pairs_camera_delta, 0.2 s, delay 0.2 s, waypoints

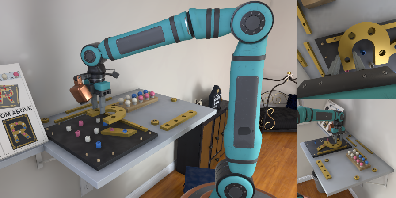R -204 41 989, 0 94 34, 75 23 -62, 37. Camera 437, 1 -94 -33

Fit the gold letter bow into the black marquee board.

position x=-58 y=+19 z=-38 rotation rx=-0.4 ry=-0.2 rz=+0.3 grip=-10
